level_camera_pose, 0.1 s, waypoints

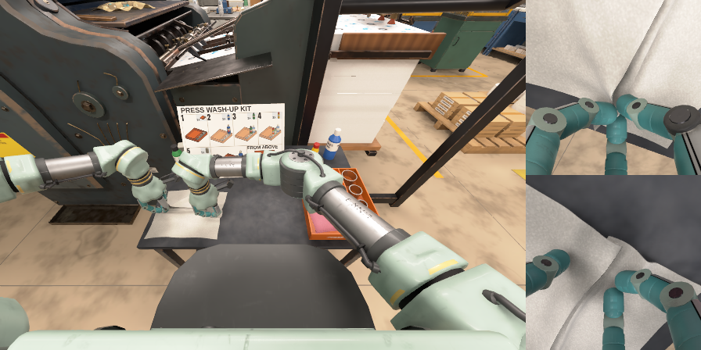R -186 572 327, 0 100 2, -4 2 -100, 30, tips 0 -48 147, 9 5 147, -9 5 147. L -364 563 341, 0 100 -4, 85 -2 -53, 3, tips 0 12 147, 3 -4 142, -12 -3 147. Base. Head 0 48. Camera 600, 0 75 66, 100 0 0
R454643332500600502496502400030t500500500i500500500m500500500 L409641335500600496585498447003t500500500i500500500m500500500 B500500500 E500500

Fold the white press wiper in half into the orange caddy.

R454645331500600502496502400029i499500500 L409641335500600496585498447000t500498499i493506494m504498499 B500499499 E501496
